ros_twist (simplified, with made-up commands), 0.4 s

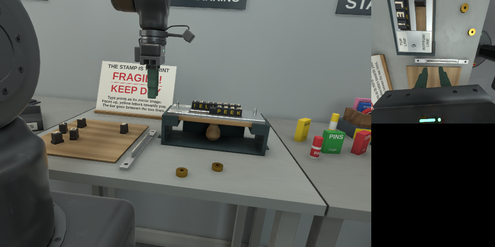R 505 -68 138, 0 -1 -100, -100 -8 0, 27. Base. Camera -85 -207 251, 95 8 -31, 10 -99 6

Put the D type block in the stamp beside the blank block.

twist: {linear: {x: -0.041, y: 0.223, z: -0.011}, angular: {x: 0.00, y: -0.01, z: 0.16}}
gripper: {position: 0.027}
cmd_vel: {linear: {x: 0.000, y: 0.000}, angular: {z: 0.000}}
